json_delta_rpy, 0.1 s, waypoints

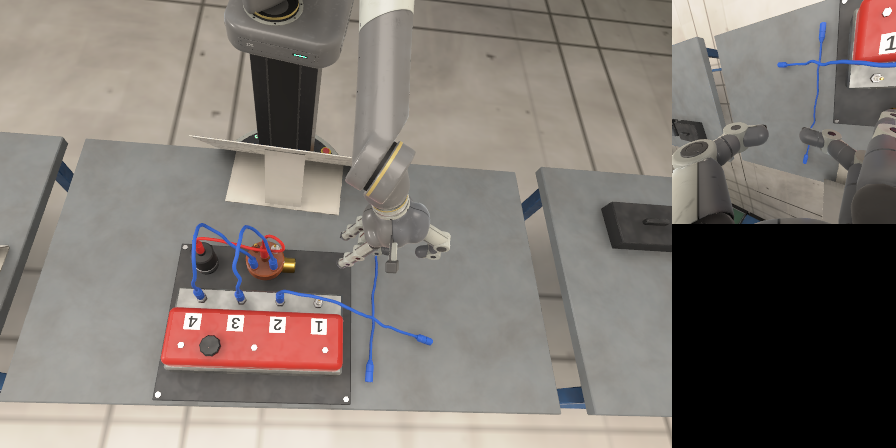R 631 406 315, 4 39 -92, 2 -92 -39, 37, tips 0 -31 158, 30 123 159, 0 29 160, -30 125 157. Base. Camera 955 244 1055, -43 2 -90, -18 98 11

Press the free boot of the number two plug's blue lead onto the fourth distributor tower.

{"arm": {"position": {"x": 14.2, "y": 33.1, "z": -40.0}, "rotation": {"roll": -10.5, "pitch": -8.5, "yaw": 24.8}, "grip": 0.24, "thumb": {"thumb_x": 0.0, "thumb_y": -0.4, "thumb_z": 0.2}, "index": {"index_x": 0.0, "index_y": 2.5, "index_z": -2.5}, "middle": {"middle_x": 0.0, "middle_y": -0.2, "middle_z": -0.1}, "ring": {"ring_x": 0.0, "ring_y": 0.3, "ring_z": 0.2}}, "base": {"forward": 1.0, "left": 0.0, "turn_left": 0.0}}
